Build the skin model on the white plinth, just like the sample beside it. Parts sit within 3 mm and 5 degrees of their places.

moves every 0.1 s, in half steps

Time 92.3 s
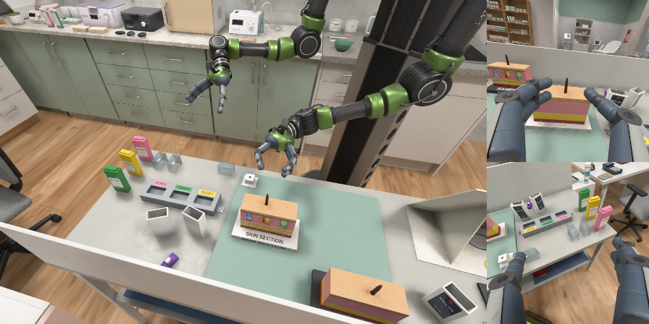C545 R465617447454558433418500557126t500425646i512574647m488574647e562581504 L522620370475509404403499525053t500536645i512466647m488465647e633582416

L508474524
Lm500499500
Lt500501500
hold
hold
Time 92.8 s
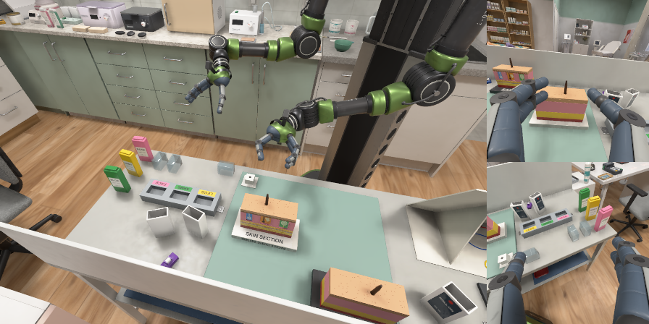C545 R465617447454558433418500557126t500425646i512574647m488574647e562581504 L523617373475508404403499525060t500539645i512463647m488462647e635582416

hold
hold
hold
hold
hold
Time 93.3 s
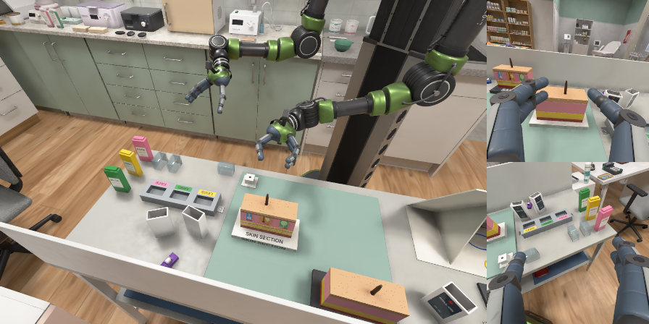C545 R465617447454558433418500557126t500425646i512574647m488574647e562581504 L523617373475508404403499525060t500539645i512463647m488462647e635582416

done
